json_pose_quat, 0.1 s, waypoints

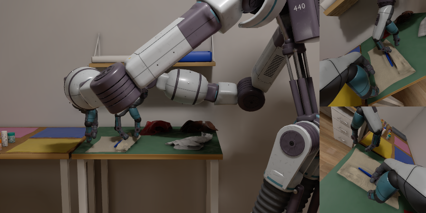R 673 93 805, -15 -10 -98, 80 57 -18, 27, tips 21 34 153, 30 81 155, 5 81 154. L 707 280 823, 1 0 -100, -68 74 -1, 44, tips 21 -26 153, 30 -90 155, 6 -91 155. Base. Camera -784 1398 1202, 69 -71 -14, -72 -70 -1
{"right": {"position": [0.673, 0.093, 0.805], "rotation": [0.041, -0.455, -0.886, 0.080], "gripper": 0.027, "thumb": [0.021, 0.034, 0.153], "index": [0.030, 0.081, 0.155], "middle": [0.005, 0.081, 0.154]}, "left": {"position": [0.707, 0.280, 0.823], "rotation": [0.004, -0.363, 0.932, -0.004], "gripper": 0.044, "thumb": [0.021, -0.026, 0.153], "index": [0.030, -0.090, 0.155], "middle": [0.006, -0.091, 0.155]}, "base": [0.000, 0.000, 0.000]}

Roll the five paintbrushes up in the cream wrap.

{"right": {"position": [0.674, 0.094, 0.805], "rotation": [0.035, -0.459, -0.884, 0.077], "index": [0.030, 0.082, 0.155], "middle": [0.005, 0.082, 0.154]}, "left": {"position": [0.706, 0.279, 0.823], "index": [0.030, -0.091, 0.155]}, "base": [0.000, 0.000, 0.001]}
